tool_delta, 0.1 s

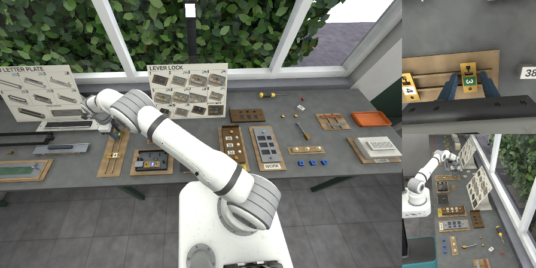R -464 716 466, -1 100 1, -5 -1 100, 45. Base. Camera 742, 0 84 54, 100 0 0

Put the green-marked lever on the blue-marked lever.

R500500502500500500500
